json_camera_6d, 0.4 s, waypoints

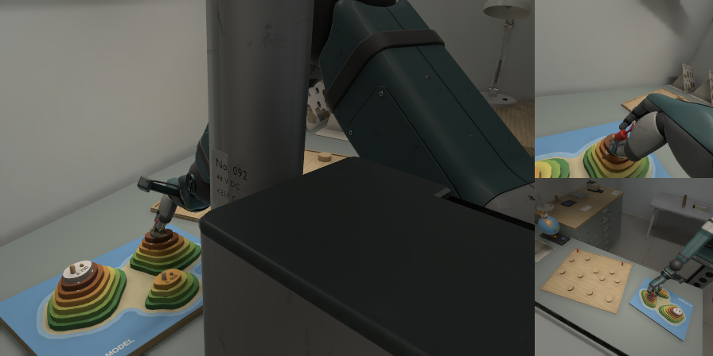R -206 87 874, -51 74 44, -6 -54 84, 14, tips 15 27 125, 15 67 126, 7 43 74. Base. Camera 541, 3 -91 -40
{"arm": {"position": [-0.206, 0.087, 0.874], "rotation": [-0.858, -0.401, -0.320, -0.062, -0.538, 0.841], "gripper": 0.014, "thumb": [0.015, 0.027, 0.125], "index": [0.015, 0.067, 0.126], "middle": [0.007, 0.043, 0.074]}, "base": [0.000, 0.000, 0.000]}

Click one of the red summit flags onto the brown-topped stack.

{"arm": {"position": [-0.203, 0.086, 0.874], "rotation": [-0.871, -0.320, -0.374, -0.126, -0.590, 0.798], "gripper": 0.014, "thumb": [0.015, 0.026, 0.125], "index": [0.016, 0.067, 0.126], "middle": [0.007, 0.043, 0.075]}, "base": [0.000, 0.000, 0.000]}
